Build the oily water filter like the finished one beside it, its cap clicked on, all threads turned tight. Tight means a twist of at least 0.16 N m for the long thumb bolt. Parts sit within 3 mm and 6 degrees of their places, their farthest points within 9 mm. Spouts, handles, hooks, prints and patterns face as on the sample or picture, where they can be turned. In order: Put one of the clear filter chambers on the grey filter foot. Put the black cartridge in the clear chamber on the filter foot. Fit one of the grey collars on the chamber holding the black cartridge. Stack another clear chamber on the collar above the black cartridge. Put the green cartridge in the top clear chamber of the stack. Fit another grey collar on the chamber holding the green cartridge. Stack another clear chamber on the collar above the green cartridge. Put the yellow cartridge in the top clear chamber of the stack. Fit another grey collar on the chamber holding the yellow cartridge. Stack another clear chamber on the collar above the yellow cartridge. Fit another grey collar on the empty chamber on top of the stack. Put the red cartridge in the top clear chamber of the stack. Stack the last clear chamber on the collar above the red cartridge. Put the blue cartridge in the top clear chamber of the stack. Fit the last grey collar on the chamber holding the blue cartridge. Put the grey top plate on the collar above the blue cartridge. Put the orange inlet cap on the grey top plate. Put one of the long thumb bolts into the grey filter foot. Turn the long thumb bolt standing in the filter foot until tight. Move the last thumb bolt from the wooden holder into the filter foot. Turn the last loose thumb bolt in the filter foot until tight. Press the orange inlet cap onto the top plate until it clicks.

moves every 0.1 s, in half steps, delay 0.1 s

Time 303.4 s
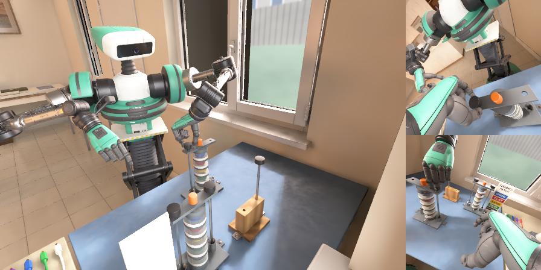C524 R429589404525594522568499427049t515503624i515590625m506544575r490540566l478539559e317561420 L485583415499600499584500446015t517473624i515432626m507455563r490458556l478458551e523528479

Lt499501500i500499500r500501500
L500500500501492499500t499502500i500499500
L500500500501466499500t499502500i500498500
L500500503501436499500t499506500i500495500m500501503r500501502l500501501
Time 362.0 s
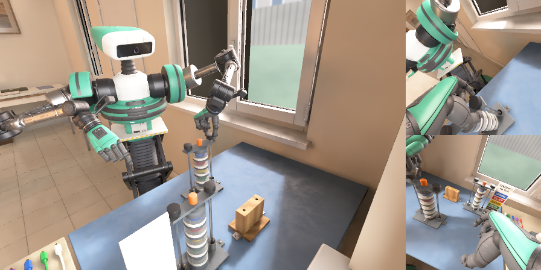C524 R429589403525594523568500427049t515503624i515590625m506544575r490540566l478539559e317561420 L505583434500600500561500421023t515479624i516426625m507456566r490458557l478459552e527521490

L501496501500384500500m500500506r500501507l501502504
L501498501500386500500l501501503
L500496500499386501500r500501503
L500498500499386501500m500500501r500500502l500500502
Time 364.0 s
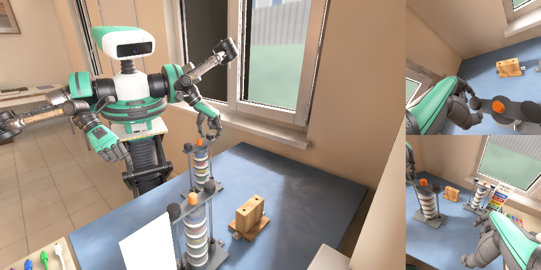C524 R429589403525594522568500427049t515503624i515590625m506544575r490540566l478539559e317561420 L505582435499600499401500513024t515480624i516426625m507456574r490459566l478461560e527511508

L499500501501468499500
hold
hold
L500500500
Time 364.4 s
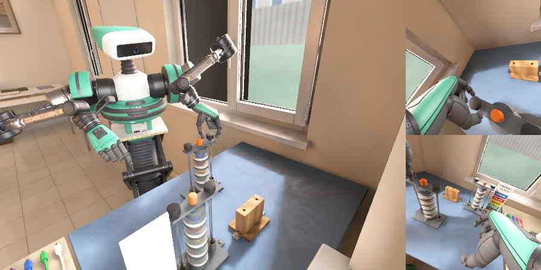C524 R429589404525594523568500427049t515503624i515590625m506544575r490540566l478539559e317561420 L505582435500600499400500492024t515480624i516426625m507456574r490459566l478461560e523508499

Lt500496500i500504500
L500500500t500490500i500510500
L501500501501502501500t500489500i500511500
Lt500500501i500501500
L500500500500514500500t501494499i501507498m500500499r500500499l501500499
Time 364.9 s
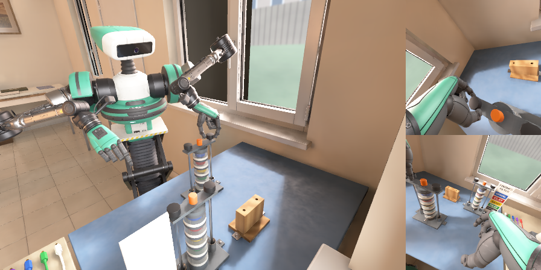C524 R429589404525594523568500427049t515503624i515590625m506544575r490540566l478539559e317561420 L505583435500600500400500492016t515475624i515432626m507456574r490459566l478461560e524508500

L499500501500540500500t501485496i502515495m500500497r500500497l501500497
L500498503499570501500t501480494i502519494
L501498501499598501500t501482494m500500497r500500497l501500497e544552597
L500496503497612500500t500479493i503521493m500500497r500500497l501500498
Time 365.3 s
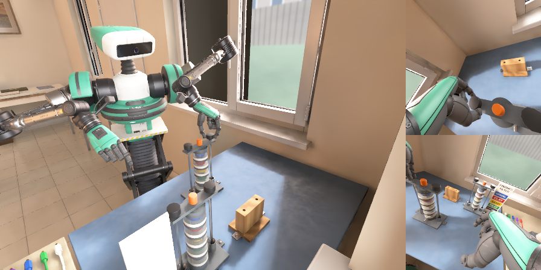C524 R429589403525594523568500427049t515503624i515590625m506544575r490540566l478539559e317561420 L505583435499600500402499519014t516474624i515433625m507456572r490460564l479461557e526510506

L500496503497616500500m500500497l501500498
L500496500497614500500t499480494m500500497r500500497l500500498
L500494500497612500500i504522493m500500497l500500498
L501494501497610500500
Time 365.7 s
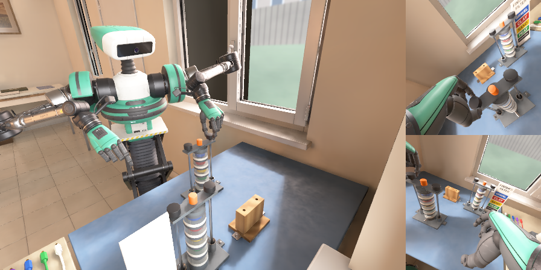C524 R429589404525594523568500427049t515503624i515590625m506544575r490540566l478539559e317560420 L505583435499600501445499584014t517473624i515433625m507456568r490460561l479460555e534528529

L501494501497606500500m500500497r500499497l500499498
L501494501497604500500
L503496500499604501500
L503496500499604501500m500499498r500499499l500499499e504462469
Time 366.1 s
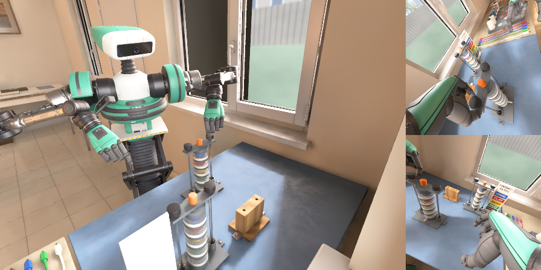C524 R429589403525594523568500427049t515503624i515590625m506544575r490540566l478539559e317560420 L505583435501600501519499598013t516473624i516432625m507456565r490459558l479460552e535542538

L503496500499604501500
L503498500501608501500
L503498500501614501500r500499499l500499499
L501498499501618501500
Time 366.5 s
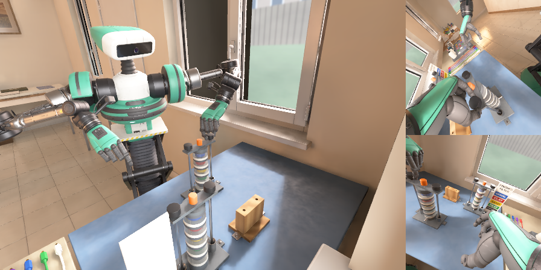C524 R429589404525594522568499427049t515503624i515590625m506544575r490540566l478539559e317561420 L505583435501600500581499559014t516472624i516432625m507455563r490458557l478459552e535532529

L500498500501620501500
L500500500501622501500
L500500500501622501500
L500500500500620500500
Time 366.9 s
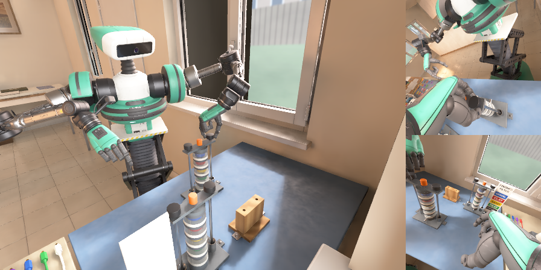C524 R429589404525594522568500427049t515503624i515590625m506544575r490540566l478539559e317561420 L505583435500600499598500478014t515472624i516432625m507455563r490458556l478458551e533523507

L499500501500620500500
L499500501500620500500
L500500500500612500500
L500500500500594500500
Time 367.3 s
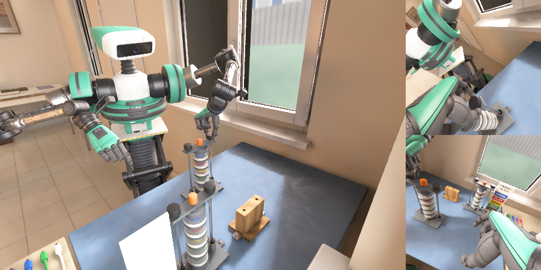C524 R429589403525594522568500427049t515503624i515590625m506544575r490540566l478539559e317561420 L505583435500600499557500418014t515473624i516432625m507455563r490458556l478458551e527520490

L499500501501566499500t500489497i501513497
Lt500499500i500501500
Lt500501500i500499500
Li501498500
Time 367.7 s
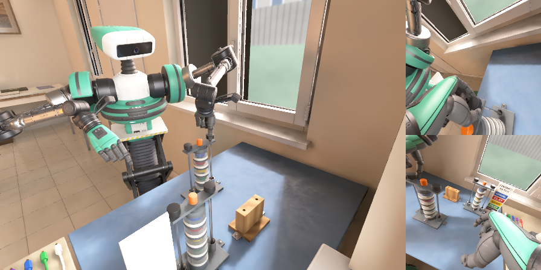C524 R429589404525594523568500427049t515503624i515590625m506544575r490540566l478539559e317561420 L505583435500600500501500400015t515474624i515432625m507455563r490458556l478458551e524519485

L500500500500486500500t500501500i501498500
L500500500500458500500t499502500i500497500
L501500501500426500500t500506500i500495500m500501504r500502502l500501501
L501500501500398500500i499497500m500502507r500502506l501503503
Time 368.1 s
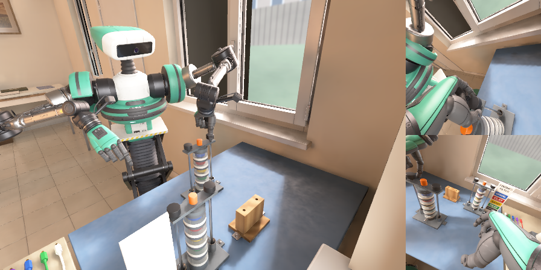C524 R429589404525594523568500427049t515503624i515590625m506544575r490540566l478539559e317561420 L505583435500600500508500400018t515476624i516430626m507455563r490458556l478458551e524519486

L501498501500382500500t500503500m500501509l501502506
L501498501500376500500t500501500l500501504
L501498501500376500500m499499504r500500502l500500502
L500496500497376500500m499500502r500500502l500500502
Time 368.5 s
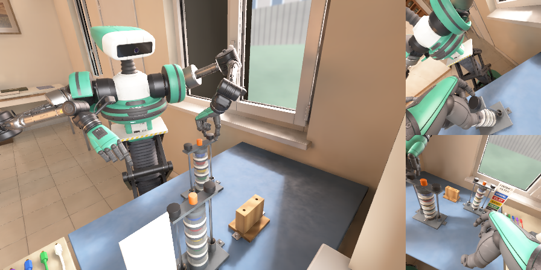C524 R429589403525594523568500427049t515503624i515590625m506544575r490540566l478539559e317561420 L505583435501600501580500439024t515481624i515426626m507457571r490460562l478460556e529521496

L500496500497376500500m500500502
L501498501499376501500r500500502
L501498501499378501500r500500502l500500502e512552615
L499496501499386501500r500500502
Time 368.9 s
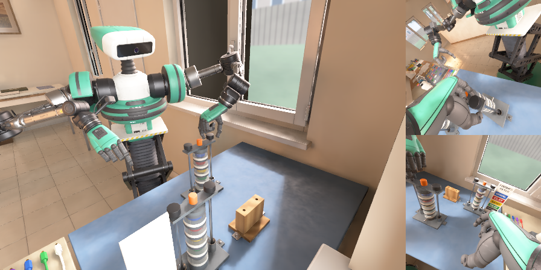C524 R429589404525594523568500427049t515503624i515590625m506544575r490540566l478539559e317561420 L506583435501600501597499523024t515481624i515426626m506457574r490460564l478460558e535526518

L497496500497392500500
L497496500500396500500l501501501
L497498500500396500500
L497498500500396500500
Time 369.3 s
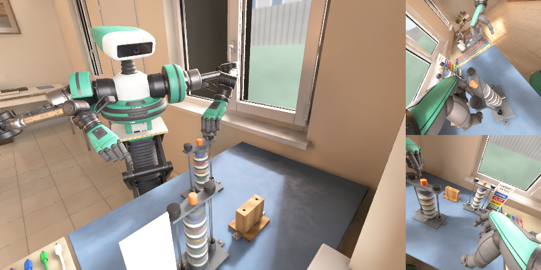C524 R429589404525594523568500427049t515503624i515590625m506544575r490540566l478539559e317561420 L505583435500600500552500585024t515481624i515426626m507457574r490460566l478461559e535538536

L497498500500398500500
L500500500500396500500e503460479
L500502500501394499500
L499502499503392500500
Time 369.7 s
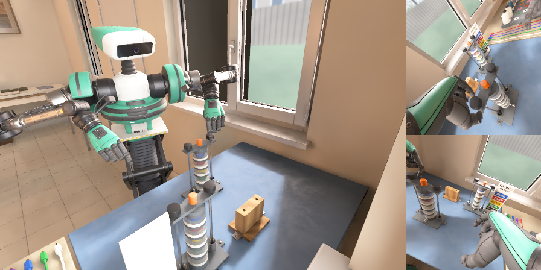C524 R429589404525594522568500427049t515503624i515590625m506544575r490540566l478539559e317561420 L505583435499600500481500598024t515481624i515426626m507457574r490460566l479461560e535539537

L499502499503386500500e479374395
L500502497501380499500
L499502499501376499500
L500500500501378499500
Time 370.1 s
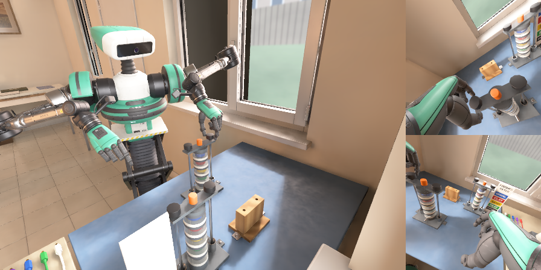C524 R429589404525594523568500427049t515503624i515590625m506544575r490540566l478539559e317561420 L505583435499600500416500554024t515481624i515426626m507457574r490460566l479461560e531516518

L500500500503394500500
L500500500503418500500
L500500500503452500500
hold
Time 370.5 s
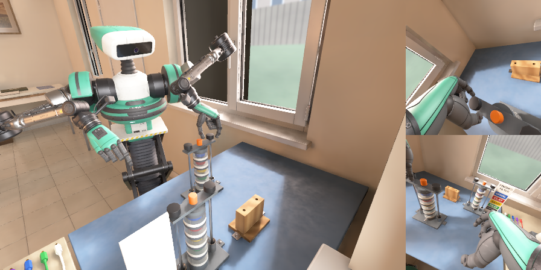C524 R429589403525594523568500427049t515503624i515590625m506544575r490540566l478539559e317561420 L505583435500600500401500483024t515481624i515426626m507457574r490460566l479461560e522506498

hold
L500498503500500500500
hold
L500500500
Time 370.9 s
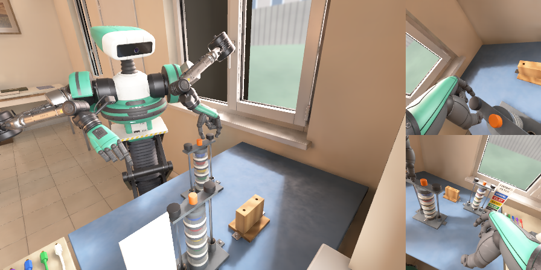C524 R429589404525594522568499427049t515503624i515590625m506544575r490540566l478539559e317561420 L505583435500600500403500475024t515481624i515426626m507457574r490460566l479461560e521506496

hold
hold
L500500500
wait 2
L500500500t500494500i500506500
L500500500500502500500t500489500i500512500
Lt500488500i500508500
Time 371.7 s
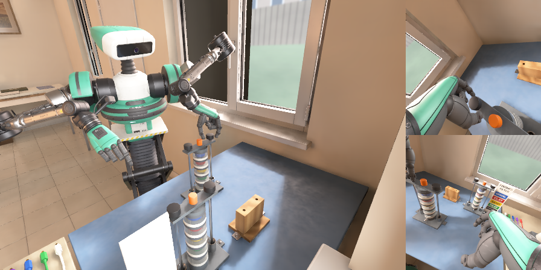C524 R429589404525594523568500427049t515503624i515590625m506544575r490540566l478539559e317561420 L505583435500600500403500475023t515480624i515427626m507457574r490460566l479461560e521506496

L501500501500506500500t501495499i501506498l500500499e508508506
L501500501499530501500t501488497i502513496m500500497r500500497l500500498
L501500501499558501500t502481494i503520493l501500497
L500498500499588501500t501480494m500500497r500500497
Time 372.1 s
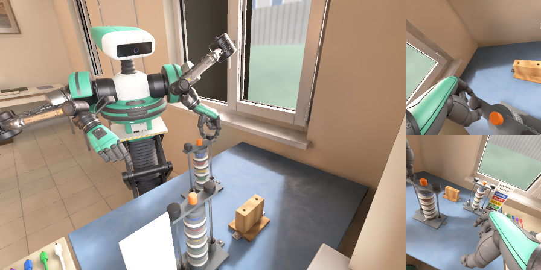C524 R429589403525594523568500427049t515503624i515590625m506544575r490540566l478539559e317561420 L505583435500600500401500490015t515475624i515433625m507456573r490460564l479461558e522507498

L499498501500608500500t501478493i503521493m500500497r500500497l501499497
L500496503499616499500m500500497
L500496503497618500500m500500497r500500497l500500498e547606627
L500496503497616500500m500500497r500500497l500500498
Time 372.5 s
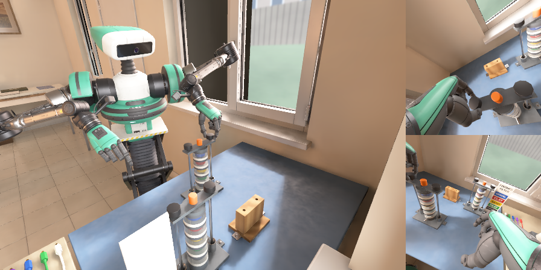C524 R429589403525594523568500427049t515503624i515590625m506544575r490540566l478539559e317561420 L505583435500600501420499561014t516474624i515433625m507456569r491460561l480460555e530515516

L501494501497610500500
L501494501497606500500i504522493m500500497r499499497l500499498
L501494501499604501500
L503496500499604501500t499480494m500500497l500499498
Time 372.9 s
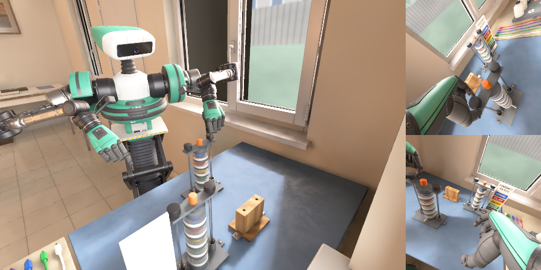C524 R429589403525594523568500427049t515503624i515590625m506544575r490540566l478539559e317560420 L505584435500600501478499597014t516473624i515433625m507456566r491460558l479460553e535538536

L503496500499604501500
L503496500499604501500m500499498r500499499l500499499
L503496500501604501500e505446452
L503498500501606501500
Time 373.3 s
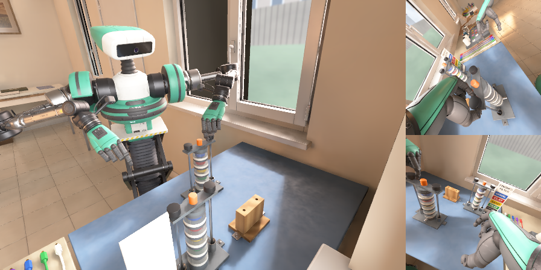C524 R429589404525594522568499427049t515503624i515590625m506544575r490540566l478539559e317560420 L505584435501600500558500582014t516473624i516432626m507456563r490459556l478459551e535539536

L503498500501612501500r500498499
L503498500501618501500
L503498500501620501500
L500500500501620501500
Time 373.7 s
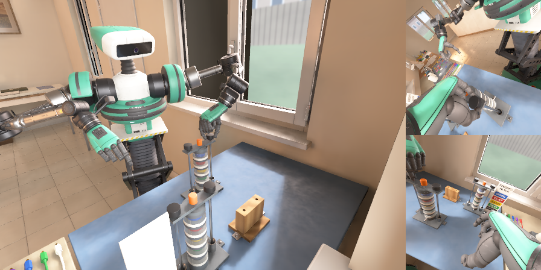C524 R429589404525594522568499427049t515503624i515590625m506544575r490540566l478539559e317561420 L505584435501600499599499515014t515472624i516431626m507455563r490457556l478459551e535527519

L500500500501620501500
L500500500503620500500
L500500500503620500500
L500500500500618500500
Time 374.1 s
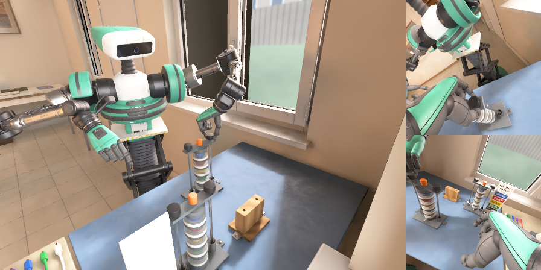C524 R429589404525594522568500427049t515503624i515590625m506544575r490540566l478539559e317561420 L505583435500600499576500435014t513472624i515432626m507455563r490457556l478459551e530522498

L500500500500602500500
L499500501500578500500t502486496i502518495
L501500501500544500500t501495499i501506499
Lt500499500i500499500
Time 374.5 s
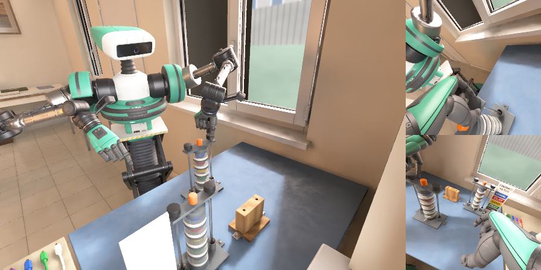C524 R429589404525594523568500427049t515503624i515590625m506544575r490540566l478539559e317561420 L505583435500600500521500402014t514473624i515433626m507455563r490457556l478459551e525520487

L500500500t499500500i500498500
L500500500500494500500t500501500i500498500
L500500500500470500500t500502500i500498500
L500500503500442500500t500506500i500495500m500500502r500501501l500501501
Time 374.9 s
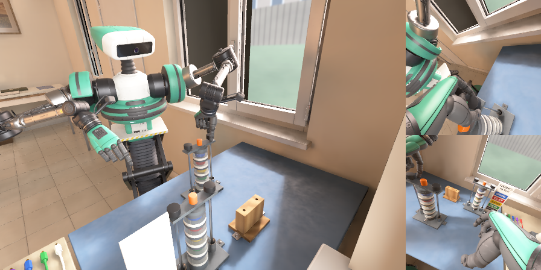C524 R429589404525594523568500427049t515503624i515590625m506544575r490540566l478539559e317561420 L505583435500600500522500402018t513475624i515430626m507455563r490457556l478459551e525520487

L501500501500412500500t501506500m500501506r500501502l501502503
L501498501500392500500i500497500r500502506l501502505
L500498500500384500500t501501500m499500506r500501504
L500498500500382500500t501500500i500501500m499500506r500503504
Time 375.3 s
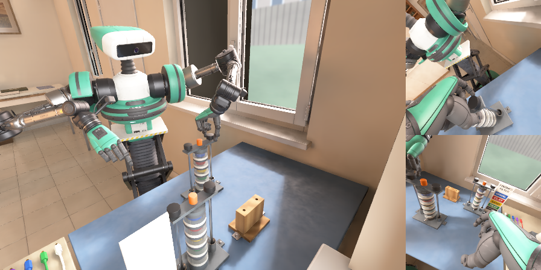C524 R429589403525594523568500427049t515503624i515590625m506544575r490540566l478539559e317561420 L505583435500600500576500435025t514481624i515425626m507456568r490459560l479461555e528521494

L500496500500382500500r500501505l500500502
L501496501500382500500m500500502
L501498501499382501500m500500502l500500502
L501498501497382500500l500500502
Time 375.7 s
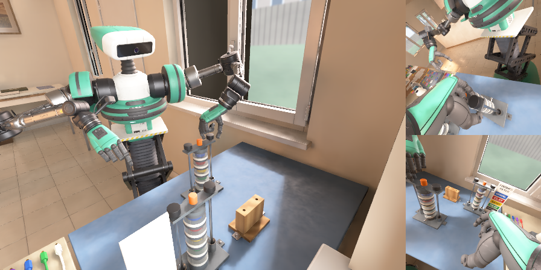C524 R429589404525594523568500427049t515503624i515590625m506544575r490540566l478539559e317561420 L506584435501600501599499513025t515481624i515426626m506456573r490460565l479461557e534525512

L499496501497386500500r500500501
L497496500499392501500
L497496500499396501500
L497498500500398500500
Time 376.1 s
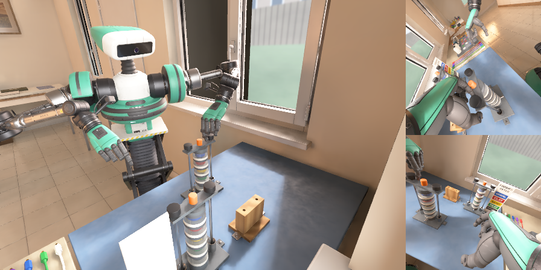C524 R429589404525594523568500427049t515503624i515590625m506544575r490540566l478539559e317561420 L506584435500600500559500580024t515481624i515426626m506457574r490460566l478461559e535535533

L497498500500396500500
L499498501501394501500
L500500500500394500500e501456475
L500502500501394499500
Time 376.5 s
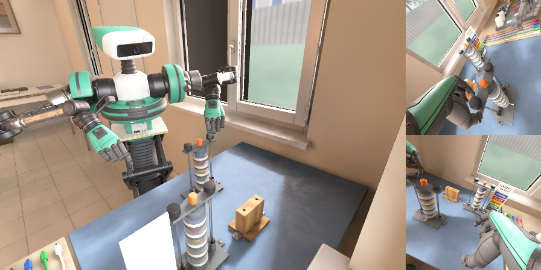C524 R429589404525594523568500427049t515503624i515590625m506544575r490540566l478539559e317561420 L505583435499600500489500599024t515481624i515426626m506457574r490460566l478461559e535542538

L499502499503392500500
L501500499503386500500
L501502499501384499500
L499502499501382499500
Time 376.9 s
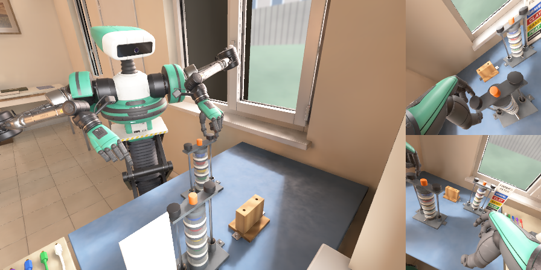C524 R429589404525594522568500427049t515503624i515590625m506544575r490540566l478539559e317561420 L506583435499600500422500563024t515481624i515426626m506457574r490460566l478461559e532520524

L499500499501386499500e451440380
L499500499503402500500
L500500500501424501500
L501500501500456500500
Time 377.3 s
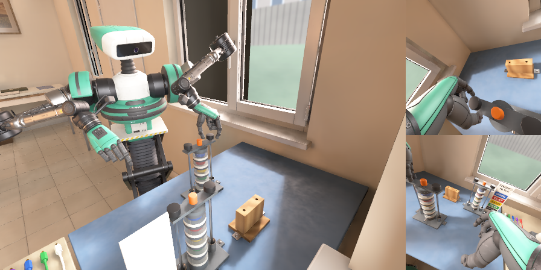C524 R429589403525594523568500427049t515503624i515590625m506544575r490540566l478539559e317560420 L505583435500600500400500493024t515481624i515426626m506457574r490460566l478461559e523506501

hold
hold
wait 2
Lt501497500i500505499
L500500500500502500500t500491500i500510499
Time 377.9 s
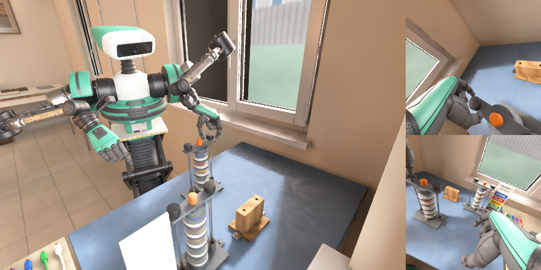C524 R429589404525594523568500427049t515503624i515590625m506544575r490540566l478539559e317560420 L505583435500600500402500481024t515481624i515426626m506457574r490460566l478461559e521505497

Lt500488500i500512500
L500500500500506500500t500496499i500504499m500500499
L500498500500530500500t501490497i501510497m500500497r500500497l501500498
L499500501501558501500t502482494i503517493
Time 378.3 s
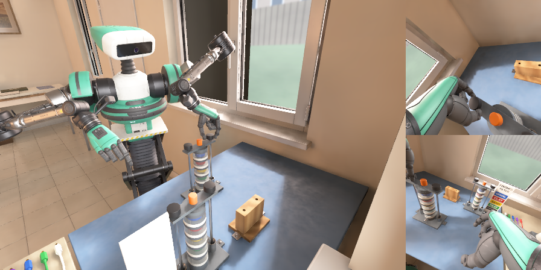C524 R429589404525594523568500427049t515503624i515590625m506544575r490540566l478539559e317560420 L505583435500600500401500483016t515475625i515432626m506457574r490460566l478461559e521505497

L500498503499586501500t501480494i503519494m500500497r500500497l501499497
L500498503499606501500t501480494i503520494m500500497r500500497e550554606
L499496501497616500500m500500497r500500497l500500498
L500496503497618500500m500500497r500500497l500500498
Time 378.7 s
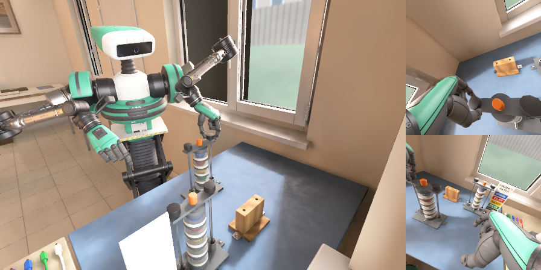C524 R429589403525594523568500427049t515503624i515590625m506544575r490540566l478539559e317560420 L505584435499600500407499538014t516474624i515433625m506456570r490460563l479460556e528511512

L500494503497614500500m500500497r500500497l500500498
L500494503499610499500
L501494501497606500500t499481495i504521493m500500497r500499497l500499498
L501494501499604501500
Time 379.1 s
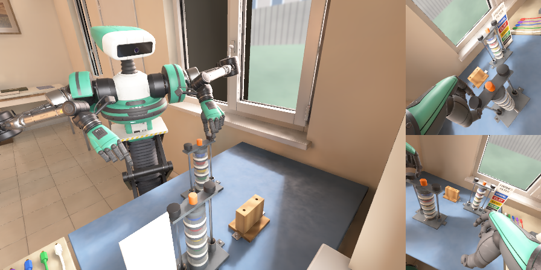C524 R429589403525594523568500427049t515503624i515590625m506544575r490540566l478539559e317561420 L505584435500600501455499589014t517473624i515433625m506456567r491460559l479460554e535533534

L501496501499602501500
L503496500499602501500m500499498r499499499l500499499
L503496500500602500500e504456469
L503496500500604500500
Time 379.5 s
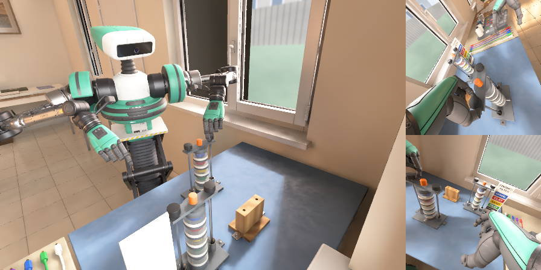C524 R429589403525594523568500427049t515503624i515590625m506544575r490540566l478539559e317561420 L505584435500600500536499593014t516473624i516432625m506456564r490459557l478459552e535541538

L503498500501606501500m500499499r500499499l500500499
L503498500501610501500
L501498501501616501500
L500500500501618501500
